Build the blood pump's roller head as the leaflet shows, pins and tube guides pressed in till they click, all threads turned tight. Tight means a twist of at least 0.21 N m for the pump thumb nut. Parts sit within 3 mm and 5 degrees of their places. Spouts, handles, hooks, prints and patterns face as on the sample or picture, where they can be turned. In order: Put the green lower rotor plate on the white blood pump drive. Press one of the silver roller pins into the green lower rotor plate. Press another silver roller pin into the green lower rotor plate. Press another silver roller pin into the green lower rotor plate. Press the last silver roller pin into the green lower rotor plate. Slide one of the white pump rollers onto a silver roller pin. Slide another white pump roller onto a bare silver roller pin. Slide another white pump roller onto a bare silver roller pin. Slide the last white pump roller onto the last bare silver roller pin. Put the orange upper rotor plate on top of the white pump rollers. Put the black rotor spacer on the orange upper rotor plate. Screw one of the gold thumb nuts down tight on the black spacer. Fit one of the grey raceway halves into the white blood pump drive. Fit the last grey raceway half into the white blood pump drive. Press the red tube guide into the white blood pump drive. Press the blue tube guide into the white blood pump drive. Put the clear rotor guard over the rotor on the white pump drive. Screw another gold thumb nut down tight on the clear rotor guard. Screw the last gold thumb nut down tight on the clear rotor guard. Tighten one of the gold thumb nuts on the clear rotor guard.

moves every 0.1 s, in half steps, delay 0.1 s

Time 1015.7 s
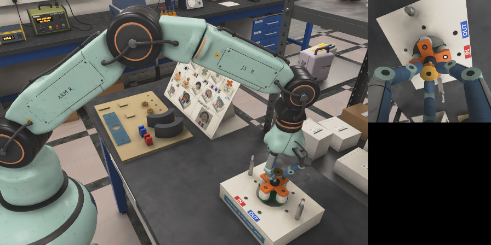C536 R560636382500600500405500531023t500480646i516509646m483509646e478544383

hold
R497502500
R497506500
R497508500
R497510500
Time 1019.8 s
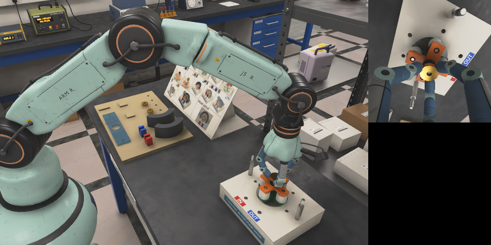C536 R560640382500600500403500474025t500479646i518510647m483511646e479546383

R501500501500434500500t500497500i502502500m497501500
R500500500500396500500
R500500500500392500500i501499499
R500500500500388500500i501500500m498501500
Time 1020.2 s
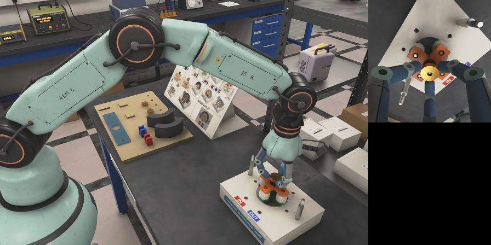C536 R560640382500600500438500421030t500476646i520512646m480512646e479546383

R500500500500392500500t500499500i502501500
R500500500500390500500
R500500500500390500500
R500500500500390500500
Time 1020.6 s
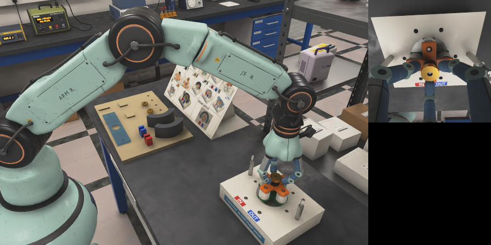C536 R560640382500600500517500401033t500475646i521512646m479512646e479545383

R500500500500390500500
R500500500500392500500
R500500500500388500500m499500500
R500500500500390500500
